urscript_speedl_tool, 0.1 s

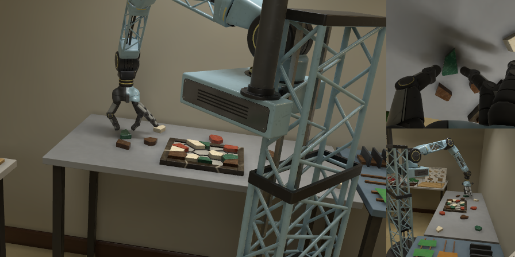R -222 628 1769, 4 100 1, 97 -4 24, 45, tips 0 -35 176, 30 125 157, 0 33 178, -30 125 157. Base. Camera 681, 3 33 94, 99 -11 0

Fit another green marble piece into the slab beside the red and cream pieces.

speedl(in_tool([0.002, -0.001, 0.008, 0.00, 0.00, 0.00]), a=5)
rq_move(179)
set_thumb([0.000, 0.000, 0.000])
set_index([0.000, 0.000, 0.000])
set_middle([0.000, 0.000, 0.000])
set_ring([0.000, 0.000, 0.000])
set_base([0.000, 0.000, 0.00])
